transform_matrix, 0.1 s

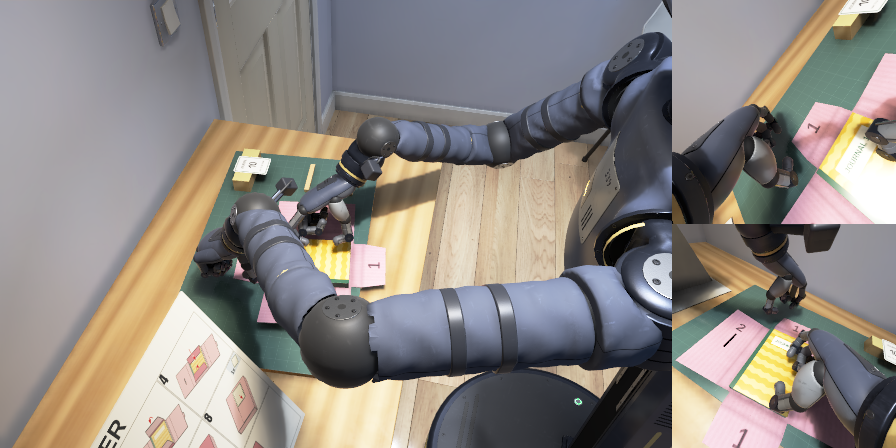R 530 14 46, -15 40 -91, 94 35 0, 26, tips 17 18 106, 16 75 107, 6 43 74, -10 40 66, -22 39 60. L 658 113 37, -10 2 -100, -97 22 10, 26, tips 16 -19 107, 16 -75 107, 6 -43 74, -10 -40 66, -21 -39 60. Base. Camera 269 675 872, 22 -64 -73, -95 -32 -1
right matrix: -0.316 0.937 -0.147 0.530 0.849 0.348 0.396 0.014 0.423 0.000 -0.906 0.046; gripper: 0.026; thumb: 0.017 0.018 0.106; index: 0.016 0.075 0.107; middle: 0.006 0.043 0.074; ring: -0.010 0.040 0.066; little: -0.022 0.039 0.060
left matrix: -0.218 -0.971 -0.097 0.658 -0.976 0.217 0.020 0.113 0.001 0.099 -0.995 0.037; gripper: 0.026; thumb: 0.016 -0.019 0.107; index: 0.016 -0.075 0.107; middle: 0.006 -0.043 0.074; ring: -0.010 -0.040 0.066; little: -0.021 -0.039 0.060
base: 0.000 0.000 0.000

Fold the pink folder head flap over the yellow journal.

right matrix: -0.383 0.911 -0.155 0.532 0.835 0.413 0.364 0.007 0.395 0.010 -0.918 0.053; thumb: 0.016 0.019 0.107; middle: 0.006 0.043 0.075; ring: -0.010 0.040 0.067; little: -0.021 0.039 0.060
left matrix: -0.209 -0.972 -0.103 0.651 -0.977 0.211 -0.007 0.110 0.029 0.099 -0.995 0.043; gripper: 0.025; index: 0.016 -0.074 0.107; middle: 0.006 -0.043 0.075; little: -0.022 -0.039 0.059
